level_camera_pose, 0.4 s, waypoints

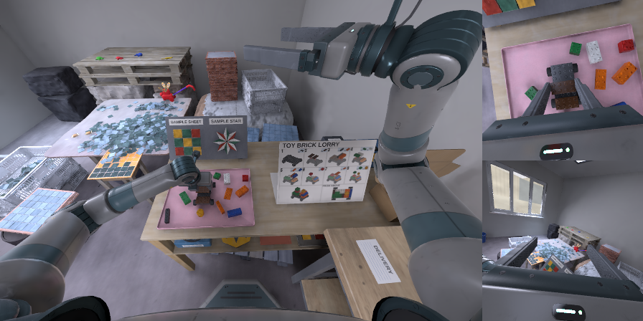R 61 82 417, -76 7 64, 64 -9 77, 128. L -182 642 420, 0 94 35, 100 0 1, 63. Head 0 47. Camera 711, 0 73 68, 100 0 0
R515520354424507564564491577128 L455660355500594535600500501063 E500500

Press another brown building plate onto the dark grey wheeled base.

L455660355500594535600500501053
